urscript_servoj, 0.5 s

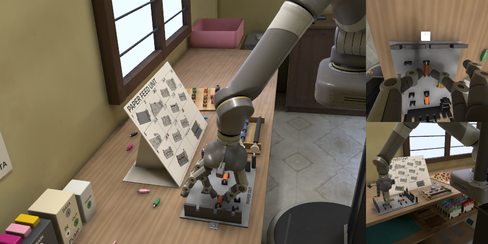R joints -76 49 -20 95 6 41 36, 374 517 43, 12 1 -99, 99 6 12, 16, tips 0 -22 176, 30 94 176, 0 18 177, -30 94 176. Torso joints 783. Base. Camera 146 1275 686, 35 -81 -46, -93 -37 -6
servoj([-1.3324, 0.8590, -0.3561, 1.6518, 0.1053, 0.7137, 0.6257])
rq_move(228)
set_thumb([0.000, -0.022, 0.176])
set_index([0.030, 0.094, 0.176])
set_middle([0.000, 0.018, 0.177])
set_ring([-0.030, 0.094, 0.176])
set_torso([0.783])
set_base([0.000, 0.000, 0.0000])

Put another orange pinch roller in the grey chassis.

servoj([-1.3267, 0.5718, -0.4034, 1.9567, 0.0392, 0.6759, 0.5535])
rq_move(225)
set_index([0.030, 0.121, 0.160])
set_middle([0.000, 0.019, 0.178])
set_ring([-0.030, 0.121, 0.159])
set_base([0.000, 0.000, 0.0003])
